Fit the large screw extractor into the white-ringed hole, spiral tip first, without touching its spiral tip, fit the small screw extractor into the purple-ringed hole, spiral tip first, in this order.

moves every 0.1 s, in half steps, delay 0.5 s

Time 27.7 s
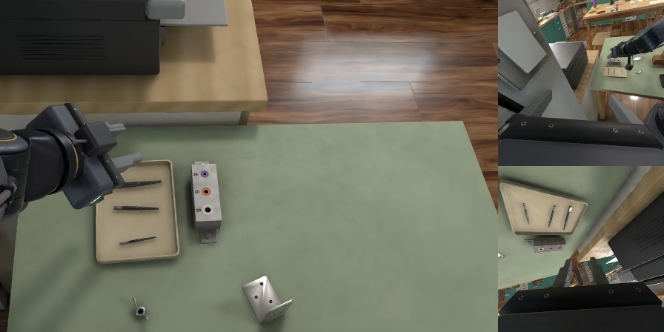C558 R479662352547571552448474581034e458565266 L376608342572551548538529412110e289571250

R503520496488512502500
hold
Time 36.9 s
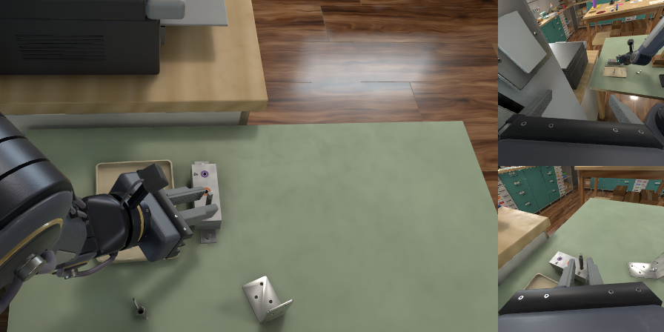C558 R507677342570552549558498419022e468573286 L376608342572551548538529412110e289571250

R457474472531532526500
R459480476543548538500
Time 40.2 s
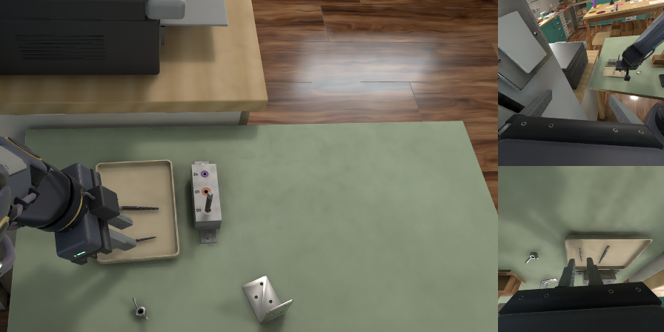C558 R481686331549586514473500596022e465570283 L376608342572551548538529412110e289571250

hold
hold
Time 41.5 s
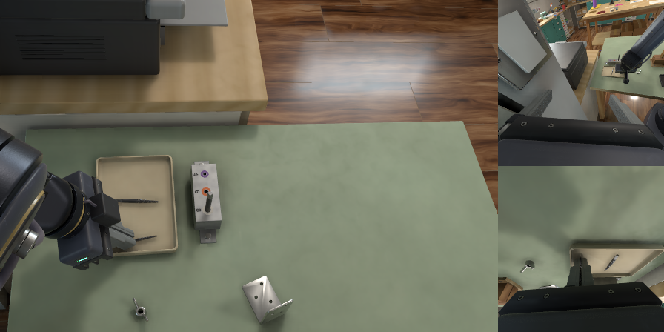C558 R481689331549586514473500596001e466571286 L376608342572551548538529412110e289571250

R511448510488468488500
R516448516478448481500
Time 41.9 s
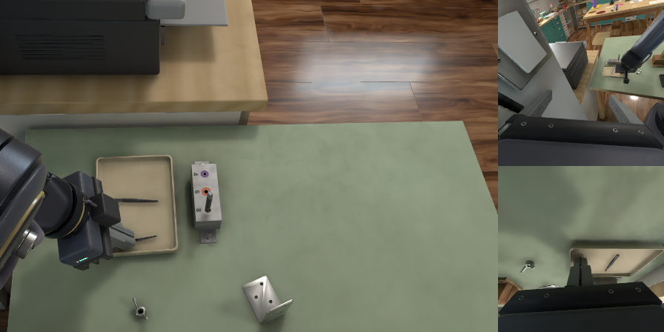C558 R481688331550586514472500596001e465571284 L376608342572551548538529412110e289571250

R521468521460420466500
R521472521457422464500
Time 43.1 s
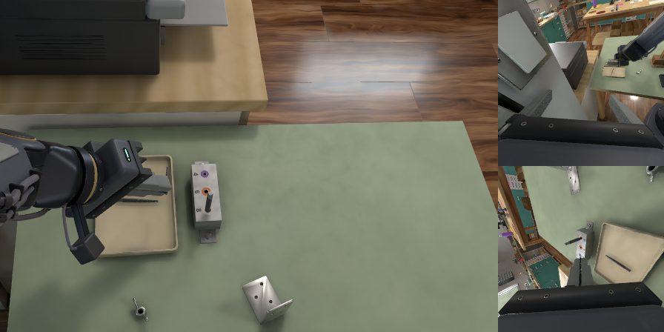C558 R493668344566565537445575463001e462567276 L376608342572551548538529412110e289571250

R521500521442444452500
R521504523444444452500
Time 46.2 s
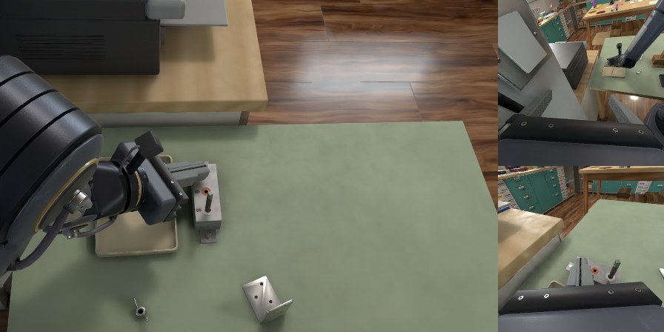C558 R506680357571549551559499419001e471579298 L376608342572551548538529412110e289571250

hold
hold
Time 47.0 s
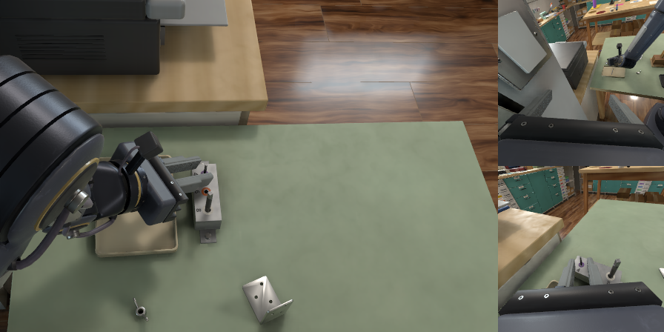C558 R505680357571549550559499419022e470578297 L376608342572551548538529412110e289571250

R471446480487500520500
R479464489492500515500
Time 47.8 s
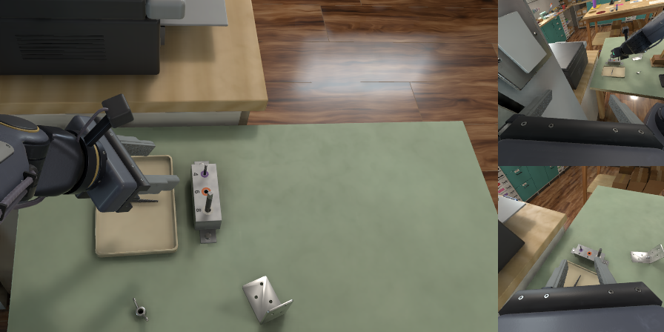C558 R490660346559569542559500419050e457565264 L376608342572551548538529412110e289571250

hold
hold
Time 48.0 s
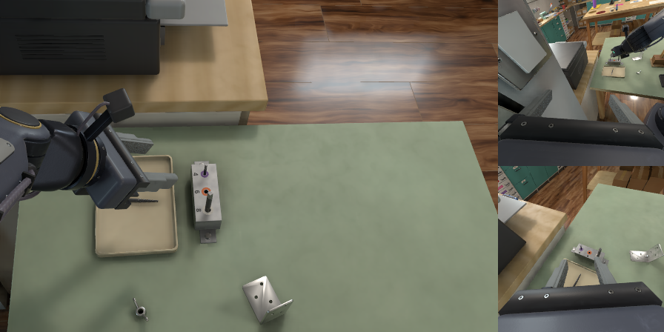C558 R490660346558570542559499419050e457565264 L376608342572551548538529412110e289571250

hold
hold
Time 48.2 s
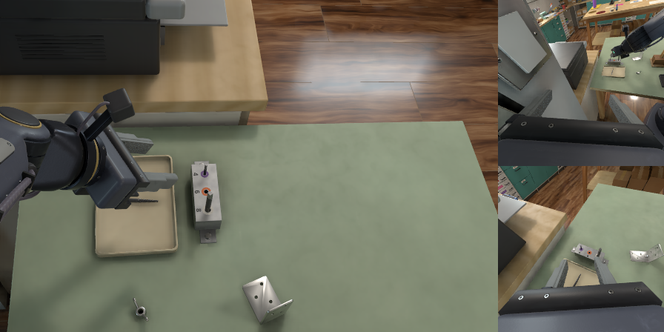C558 R490660346558570542559499419050e457565264 L376608342572551548538529412110e289571250

hold
hold
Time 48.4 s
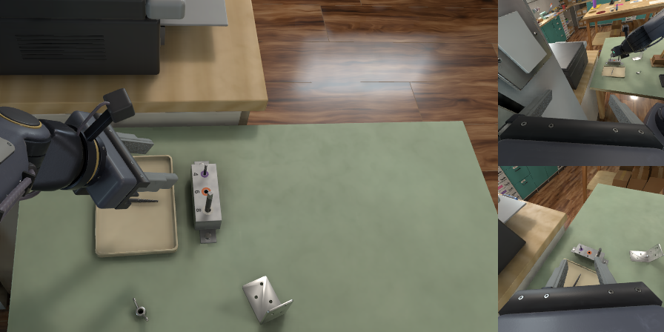C558 R490660346558570542559499419050e457565264 L376608342572551548538529412110e289571250

hold
hold
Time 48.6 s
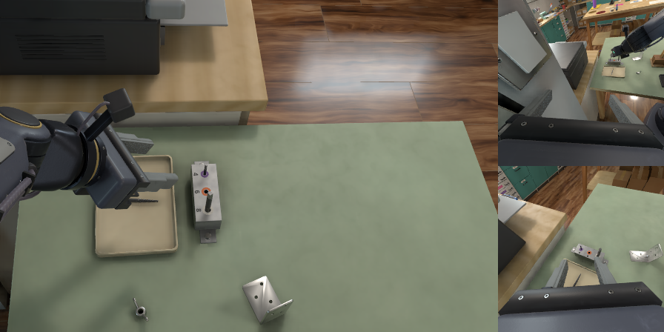C558 R491660346558570542559499419050e457565264 L376608342572551548538529412110e289571250

hold
hold
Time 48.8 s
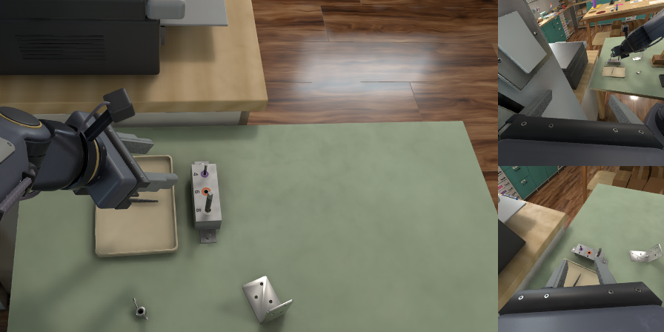C558 R491660346558570542559499419050e457565264 L376608342572551548538529412110e289571250

done
